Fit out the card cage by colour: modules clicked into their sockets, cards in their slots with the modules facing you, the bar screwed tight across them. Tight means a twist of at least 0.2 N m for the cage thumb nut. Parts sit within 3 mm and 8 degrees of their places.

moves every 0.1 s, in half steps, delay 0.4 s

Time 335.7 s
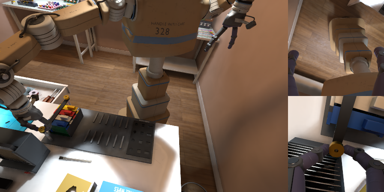C546 R401641322499600501600501495020t500482645i500519646e419552367 L596561393500600500407500463126t500575646i500426647e637482432

R501494504499532501500
hold
hold
R501496504499496499500t500512496i500483494
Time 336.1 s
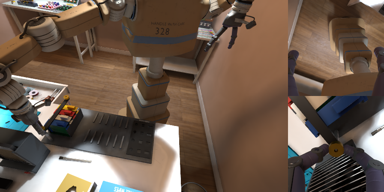C546 R401641321500600501563501422020t500482645i500518646e420554366 L596561393500600500407500463126t500575646i500426647e637482432

R501496504500490500500t500504499i500494499
R501494504500478500500t500499500i500501500
R503496503500462500500t500497500i500503500
R503496503500426500500t500496500i500503500
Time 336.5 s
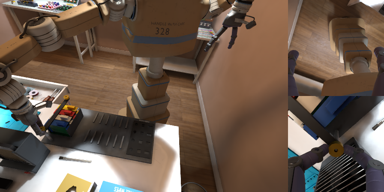C546 R401641322500600501558501418020t500482645i500518646e420554367 L596561394500600500407500463126t500575646i500426647e637482432

R504496504500394500500
R503496506500378500500
R503496506499376499500t500499500i500502500
R503496506499374499500t500499500
